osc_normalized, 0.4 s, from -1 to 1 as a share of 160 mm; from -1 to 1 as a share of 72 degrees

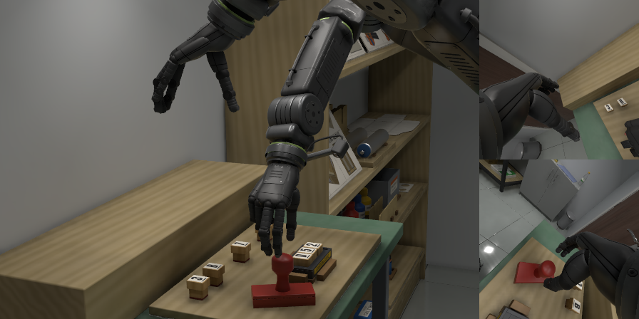R 441 55 117, -1 0 -100, 20 98 -1, 54, tips 13 6 104, 20 72 106, 5 73 105, -8 34 55, -18 33 50. L 542 129 339, 0 0 -100, -100 0 0, 81, tips 13 10 103, 18 -89 104, 3 -90 105, -11 -90 102, -24 -88 86. Base. Camera 237 1081 506, 24 -94 -24, -97 -25 -3

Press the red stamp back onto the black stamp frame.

[0.002, 0.001, -0.005, 0.001, -0.002, -0.003, -0.35, 0.000, 0.000, 0.000, 0.000, 0.000, 0.000, 0.000, 0.000, 0.000, 0.000, 0.000, 0.000, 0.000, 0.000, 0.000, 0.001, -0.001, 0.000, 0.000, 0.000, 0.000, -1.00, 0.000, 0.000, 0.000, 0.000, 0.000, 0.000, 0.000, 0.000, 0.000, 0.000, 0.000, 0.000, 0.000, 0.000, 0.000, 0.000, 0.000, 0.000]
